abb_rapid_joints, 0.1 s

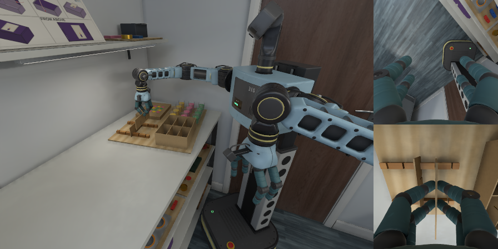R joints 85 65 -82 86 -93 94 54, 510 -391 120, 1 0 -100, -83 55 -1, 0, tips 19 -6 131, 19 8 131, -19 7 131, -19 -7 130. L joints 122 90 -101 131 -76 106 -47, 331 330 209, 0 0 -100, 0 -100 0, 76, tips 19 46 131, 19 -46 131, -19 -46 131, -19 46 131. Torso joints 701. Base. Camera 597 577 555, -30 -82 -48, -94 34 1
T_ROB_R: MoveAbsJ [85.2,64.6,-81.6,85.6,-92.8,93.6,54.4], vmax, fine, tool0;
T_ROB_R: g_MoveTo 0.0;
T_ROB_R: Set_thumb [18.6,-6.0,130.8];
T_ROB_R: Set_index [18.6,7.8,130.7];
T_ROB_R: Set_middle [-18.6,7.2,130.6];
T_ROB_R: Set_ring [-18.6,-6.7,130.4];
T_ROB_L: MoveAbsJ [122.4,89.6,-101.3,130.8,-75.5,105.6,-46.8], vmax, fine, tool0;
T_ROB_L: g_MoveTo 76.5;
T_ROB_L: Set_thumb [18.6,46.4,131.2];
T_ROB_L: Set_index [18.6,-46.3,131.0];
T_ROB_L: Set_middle [-18.6,-46.1,131.2];
T_ROB_L: Set_ring [-18.6,46.2,131.5];
Set_torso [701.4];
Set_base [0.0,0.0,0.0];

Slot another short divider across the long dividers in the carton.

T_ROB_R: MoveAbsJ [89.2,67.2,-81.1,90.9,-90.2,98.2,49.6], vmax, fine, tool0;
T_ROB_R: Set_thumb [18.6,4.2,126.0];
T_ROB_R: Set_index [18.6,-6.9,123.2];
T_ROB_R: Set_middle [-18.6,-7.0,123.3];
T_ROB_R: Set_ring [-18.6,6.9,123.5];
T_ROB_L: MoveAbsJ [122.5,89.5,-101.3,130.8,-75.5,105.6,-46.8], vmax, fine, tool0;
T_ROB_L: g_MoveTo 76.1;
T_ROB_L: Set_thumb [18.6,46.2,131.3];
T_ROB_L: Set_index [18.6,-46.0,131.1];
T_ROB_L: Set_middle [-18.6,-46.8,131.5];
T_ROB_L: Set_ring [-18.6,46.6,131.5];
